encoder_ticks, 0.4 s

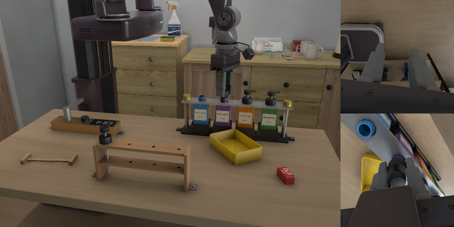R joints 13 40 34 80 0 26 -166, 465 -284 150, 0 0 -100, 45 89 0, 29. L joints 30 24 36 99 0 21 -130, 364 367 202, 0 0 -100, 99 -17 0, 39. Torso joints 845. Base. Camera 555 -1223 453, -25 89 -38, 96 27 -2
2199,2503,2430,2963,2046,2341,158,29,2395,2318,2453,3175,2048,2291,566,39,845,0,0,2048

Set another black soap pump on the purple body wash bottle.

2198,2509,2430,2958,2046,2339,159,24,2395,2319,2453,3174,2047,2291,566,39,845,0,0,2048
